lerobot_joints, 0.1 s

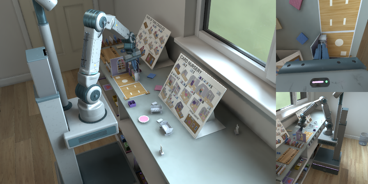R joints -24 13 12 119 -11 41 134, 423 235 826, 15 1 -99, -99 0 -15, 1. Torso joints 341. Base. Camera -110 -1229 1710, 29 77 -57, 92 -38 -5
{"j1.pos": -24.2, "j2.pos": 12.9, "j3.pos": 12.4, "j4.pos": 119.5, "j5.pos": -11.2, "j6.pos": 41.5, "j7.pos": 134.4, "grip.pos": 1, "t1.pos": 340.8, "forward.pos": 0.0, "left.pos": 0.0, "turn_left.pos": 0.0}

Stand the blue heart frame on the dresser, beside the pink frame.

{"j1.pos": -24.3, "j2.pos": 12.9, "j3.pos": 12.4, "j4.pos": 119.4, "j5.pos": -11.3, "j6.pos": 41.4, "j7.pos": 134.4, "grip.pos": 3, "t1.pos": 340.8, "forward.pos": 0.0, "left.pos": 0.1, "turn_left.pos": 0.0}
